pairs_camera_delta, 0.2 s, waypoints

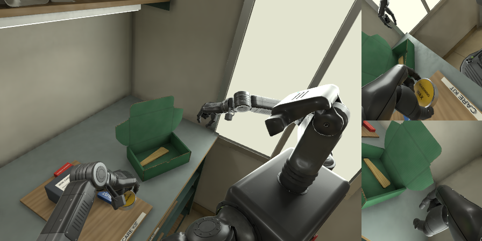R 110 11 1048, -25 67 70, -86 -48 15, 14, tips 15 26 124, 15 67 126, 6 44 74, -10 40 66, -22 39 60. L -188 267 743, -14 80 58, -63 38 -68, 43, tips 15 -7 124, 15 -86 125, 6 -45 63, -10 -42 56, -22 -42 51. Base. Camera 1621, 14 -80 -58

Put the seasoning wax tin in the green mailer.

R: position x=+0 y=+0 z=+1 rotation rx=-0.1 ry=+0.0 rz=+0.0 grip=-1 thumb thumb_x=+0 thumb_y=+0 thumb_z=+0 index index_x=+0 index_y=+0 index_z=+0 middle middle_x=-1 middle_y=-1 middle_z=+0 ring ring_x=+0 ring_y=+0 ring_z=-1 little little_x=+0 little_y=+0 little_z=+0 | L: position x=+23 y=-34 z=+21 rotation rx=-0.1 ry=+0.2 rz=+0.2 grip=-15 thumb thumb_x=+1 thumb_y=-18 thumb_z=-1 index index_x=+1 index_y=+17 index_z=-1 middle middle_x=+0 middle_y=+0 middle_z=+0 ring ring_x=+0 ring_y=+0 ring_z=+0 little little_x=+1 little_y=+1 little_z=+0 | base forward=+0 left=+0 turn_left=+0.0
